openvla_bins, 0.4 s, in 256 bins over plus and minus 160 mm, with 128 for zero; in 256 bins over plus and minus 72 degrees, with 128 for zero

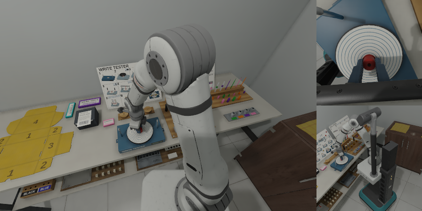R -109 138 714, 0 68 74, 19 -72 67, 25. Base. Camera 1544, 0 -68 -74

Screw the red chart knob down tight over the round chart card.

128 128 128 128 142 144 93 128 128 128
